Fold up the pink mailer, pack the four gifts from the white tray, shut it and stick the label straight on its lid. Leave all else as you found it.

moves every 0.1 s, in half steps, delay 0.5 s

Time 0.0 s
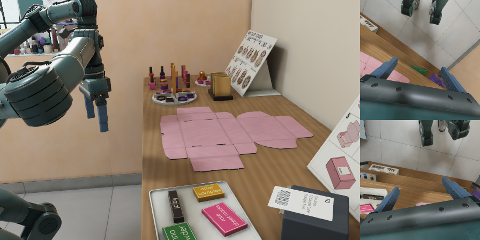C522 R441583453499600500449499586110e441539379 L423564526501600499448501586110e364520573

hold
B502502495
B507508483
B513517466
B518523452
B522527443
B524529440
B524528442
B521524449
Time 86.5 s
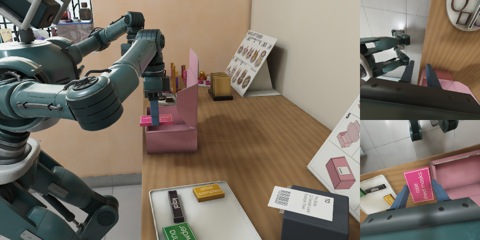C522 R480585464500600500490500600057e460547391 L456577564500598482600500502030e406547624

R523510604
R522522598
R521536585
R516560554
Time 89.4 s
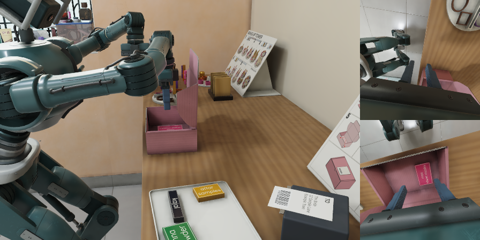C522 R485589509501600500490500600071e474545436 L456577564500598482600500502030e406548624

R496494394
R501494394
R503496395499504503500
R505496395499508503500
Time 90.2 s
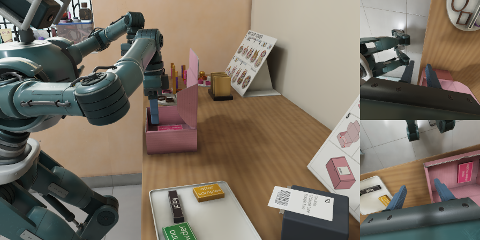C522 R479585464501600501490499600071e461547393 L456577564500598482600500502030e406548624

R515498397498558501500
R514498395498564501500
R512498396500568500505
R512498396500568500500
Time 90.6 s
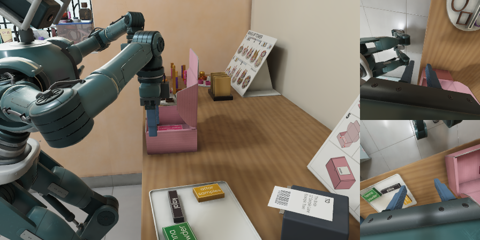C522 R481584441501600501503499600071e447549377 L456577564500598482600500502030e406548624

R515498397500568500500
R517500396500566500500
R521512401500558500503
R528528406498548501500
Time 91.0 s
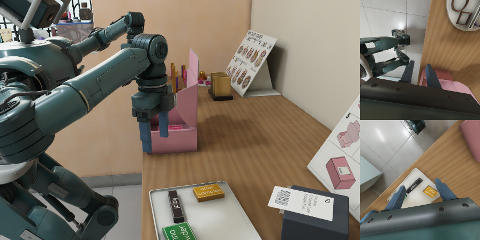C522 R484583418500600500545499589075e433551368 L456577564500598482600500502030e406547624

R536548420498532501500
R544564436499514498500
R538558457499504498500
R518530481
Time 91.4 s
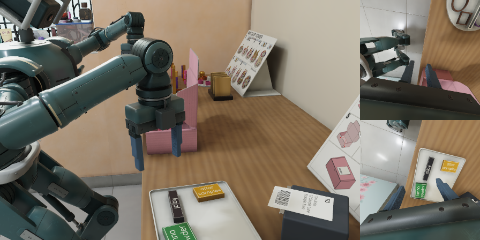C522 R487583398501600501580499560080e424553363 L456577564500598482600500502030e406547624

R506506499
hold
hold
hold
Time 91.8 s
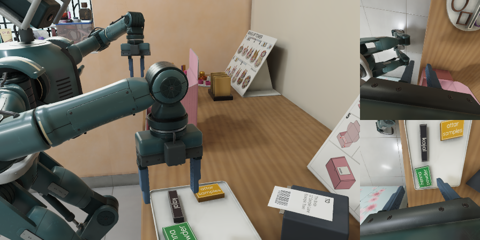C522 R494590378500600501595500532083e423555363 L456577564500598482600500502030e406547624

hold
R501500502
hold
hold
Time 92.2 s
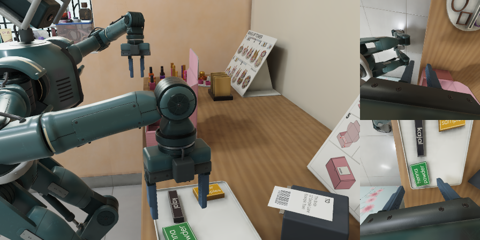C522 R497596374500600500595499532083e424555363 L456577564500598482600500502030e406547624

hold
R502534505500500500495
R502566510
R501566506500500500495
R499550503
R501542502500500500497e499500498
R500536500
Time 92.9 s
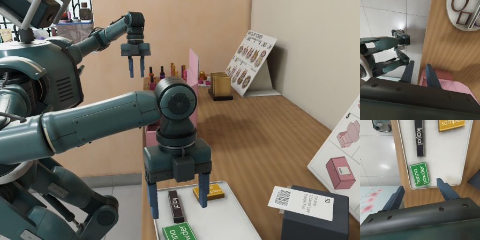C522 R497596375501600500595499532083e425555363 L456577564500598482600500502030e406547624

R502520499
hold
hold
R500500500500500500495
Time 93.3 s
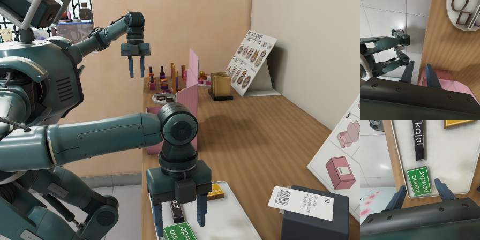C522 R498609376501600500595499532073e424557363 L456577564500598482600500502030e406547624

hold
R500500500500500500495
hold
R500500500500500500495
